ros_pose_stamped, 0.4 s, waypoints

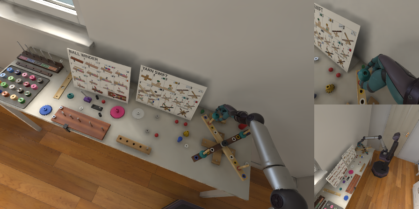R 691 166 195, -12 37 -92, 96 26 -2, 25, tips 16 19 124, 15 74 125, 6 44 67, -10 41 60, -22 40 54. Base. Camera 120 439 1058, 50 9 -86, 33 -94 10
pose: {position: {x: 0.6910, y: 0.1656, z: 0.1954}, orientation: {x: -0.596, y: -0.778, z: -0.114, w: 0.163}}
gripper: {position: 0.0251}
thumb: {thumb_x: 0.0159, thumb_y: 0.0190, thumb_z: 0.1242}
index: {index_x: 0.0151, index_y: 0.0739, index_z: 0.1252}
middle: {middle_x: 0.0062, middle_y: 0.0444, middle_z: 0.0665}
ring: {ring_x: -0.0102, ring_y: 0.0414, ring_z: 0.0595}
little: {little_x: -0.0217, little_y: 0.0405, little_z: 0.0538}
base: {forward: 0.0000, left: 0.0000, turn_left: 0.000}

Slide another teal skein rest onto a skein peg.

pose: {position: {x: 0.6904, y: 0.1657, z: 0.1508}, orientation: {x: -0.594, y: -0.779, z: -0.121, w: 0.161}}
gripper: {position: 0.0106}
thumb: {thumb_x: 0.0161, thumb_y: 0.0252, thumb_z: 0.1233}
index: {index_x: 0.0153, index_y: 0.0688, index_z: 0.1245}
middle: {middle_x: 0.0063, middle_y: 0.0445, middle_z: 0.0664}
ring: {ring_x: -0.0103, ring_y: 0.0415, ring_z: 0.0594}
little: {little_x: -0.0204, little_y: 0.0403, little_z: 0.0552}
base: {forward: 0.0001, left: 0.0001, turn_left: 0.000}
